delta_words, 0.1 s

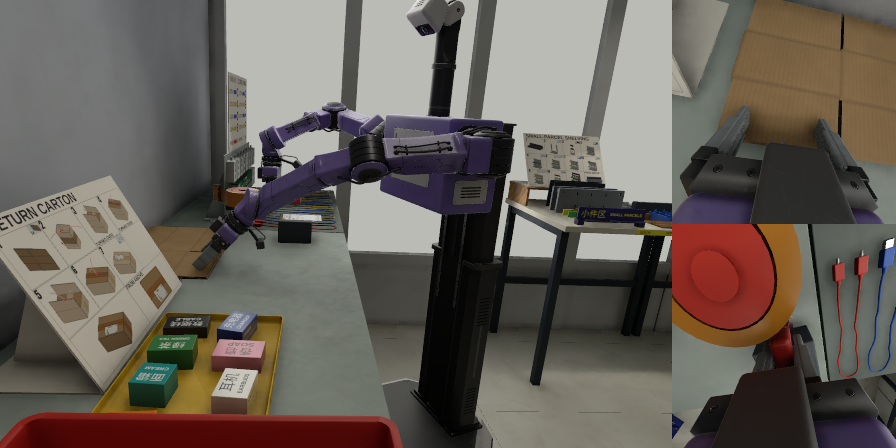R -201 316 1458, 0 100 0, 3 0 100, 26. L -339 410 1135, -68 74 -3, -7 -2 100, 93. Base. Camera 438, 1 25 97, 100 -5 0

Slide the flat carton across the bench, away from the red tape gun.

R left 2 up 1 tipaway 0 close 10 L right 7 down 5 away 2 tipaway 1 ccw 1 tipright 1 open 1
